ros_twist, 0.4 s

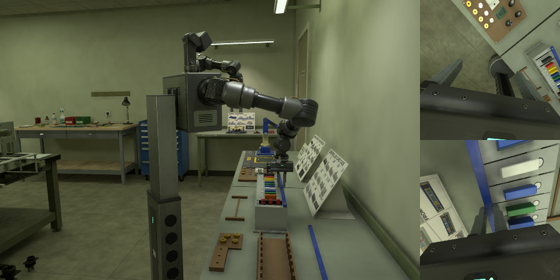R 427 -247 132, 0 0 -100, -82 57 0, 15. L 521 361 477, 0 0 -100, 0 -100 0, 110. Base. Camera -575 -1522 605, 43 89 -15, 90 -43 -2

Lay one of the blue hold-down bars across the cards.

right_twist: {linear: {x: -0.001, y: 0.001, z: -0.009}, angular: {x: 0.00, y: 0.00, z: 0.00}}
right_gripper: {position: 0.000}
left_twist: {linear: {x: 0.000, y: 0.000, z: 0.000}, angular: {x: 0.00, y: 0.00, z: 0.00}}
left_gripper: {position: 0.110}
cmd_vel: {linear: {x: 0.000, y: 0.000}, angular: {z: 0.000}}
